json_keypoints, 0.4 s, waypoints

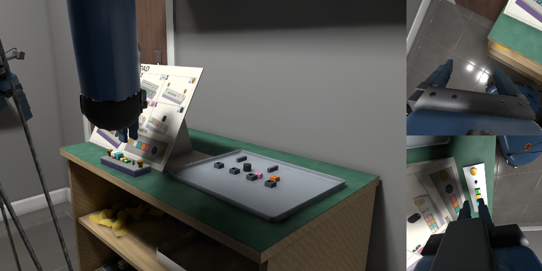R 473 -4 93, 11 9 -99, -91 41 -6, 21. L 445 351 147, 44 16 -88, -12 -97 -23, 94. Camera -311 -495 329, 91 32 -25, 33 -94 0
{"right": {"points": [460.2, -14.8, 212.1, 491.8, -12.9, 94.5, 454.2, 4.1, 91.9]}, "left": {"points": [392.1, 331.4, 253.1, 438.3, 295.5, 133.9, 451.8, 405.5, 160.5]}}

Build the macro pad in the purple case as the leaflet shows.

{"right": {"points": [397.1, -173.5, 211.2, 469.0, -175.5, 113.0, 435.8, -156.6, 97.0]}, "left": {"points": [391.0, 330.4, 253.9, 437.3, 294.7, 134.6, 450.8, 404.7, 161.5]}}
